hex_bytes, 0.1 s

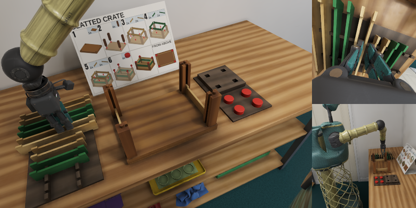R -349 479 410, 0 100 1, 37 0 -93, 16. Base. Camera 1361, -6 71 70, 100 9 0

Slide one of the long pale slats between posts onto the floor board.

8007F9886800800800DAF800800800
